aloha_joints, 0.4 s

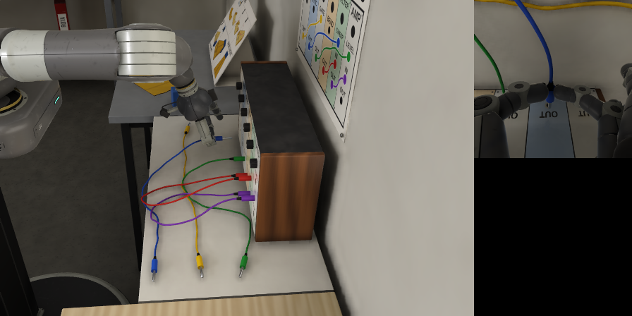R joints 23 78 68 120 -136 74 -9, 535 273 68, 36 10 -93, -8 99 8, 6, tips 0 -18 159, 30 100 174, 0 11 161, -30 99 174. Torso joints 839. Camera 563 -949 835, 3 82 -57, 100 -2 3
[0.403, 1.369, 1.189, 2.095, -2.371, 1.298, -0.157, 0.04, 0.000, -0.018, 0.159, 0.030, 0.100, 0.174, 0.000, 0.011, 0.161, -0.030, 0.099, 0.174, 0.839]

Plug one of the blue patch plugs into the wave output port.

[0.382, 1.410, 1.150, 2.045, -2.414, 1.289, -0.143, 0.00, 0.000, -0.002, 0.149, 0.030, 0.096, 0.175, 0.000, -0.013, 0.144, -0.030, 0.096, 0.175, 0.842]
